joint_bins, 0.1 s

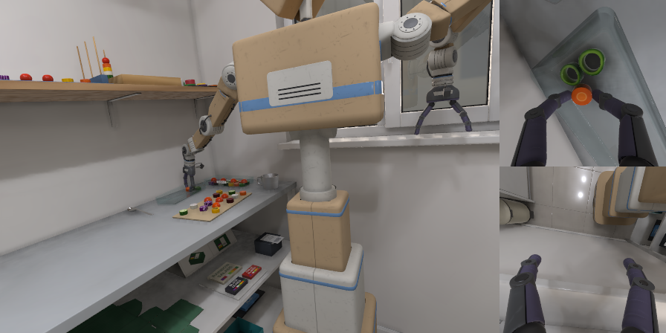R joints -32 128 14 139 -51 5 66, 248 -382 262, 0 0 -100, 0 100 0, 126, tips 0 -74 146, 0 74 147. L joints 22 43 60 24 4 -53 -6, 212 796 27, 8 30 -95, -39 -87 -31, 29, tips 0 22 146, 0 -24 146. Torso joints 692. Base. Camera -886 -244 381, 85 49 -18, 47 -87 -12

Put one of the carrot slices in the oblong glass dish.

128 128 128 128 128 128 128 255 128 128 128 128 128 128 132 129 133 124 137 131 116 28 128 128 128 128 127 128 128 128 128 128
